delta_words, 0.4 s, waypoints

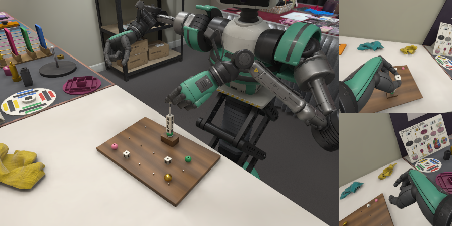R -181 341 799, 5 57 -82, -100 -1 -7, 18, tips 15 24 124, 15 70 125, 7 43 75, -10 40 66, -21 39 60. L 5 375 615, -58 69 43, 60 1 80, 5, tips 15 -32 124, 16 -58 125, 6 -45 62, -10 -43 56, -22 -41 51. Camera 557, 0 57 82, 100 0 0

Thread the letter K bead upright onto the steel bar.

R right 0 open 1t500500500i500500500m500500500r500500500l501500500 L down 8 near 1 ccw 3 close 5t501488497i501511497m500500501r500500500l501501501
